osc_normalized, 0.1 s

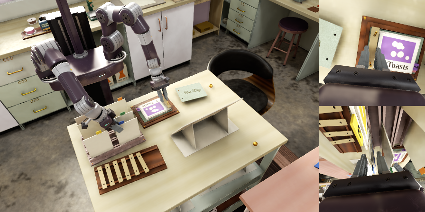R 551 41 157, 2 45 -89, -100 -7 -5, 28. L 382 354 48, 43 4 -90, 7 -100 -1, 19. Base. Camera 1259 -17 1011, -64 25 -73, 41 91 -6

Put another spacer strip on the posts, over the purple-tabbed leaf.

[-0.001, 0.000, -0.015, 0.000, 0.000, 0.000, 0.40, 0.001, 0.003, -0.020, 0.000, 0.000, 0.000, 0.99, 0.000, 0.000, 0.000]
